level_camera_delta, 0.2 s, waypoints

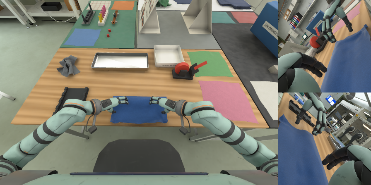R 88 478 200, -28 94 19, -77 -34 54, 64, tips 12 1 104, 18 77 105, 4 78 105. L -92 479 202, 29 94 18, -79 34 -51, 64, tips 13 -1 105, 18 -78 105, 3 -78 105. Base. Head 0 52. Camera 1348, 0 86 51, 100 0 0

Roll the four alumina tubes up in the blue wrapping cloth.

R499500509504508504500t500501500i500500500m500499500 L501500509503491497501t500500500i500500500m500500500 B500500500
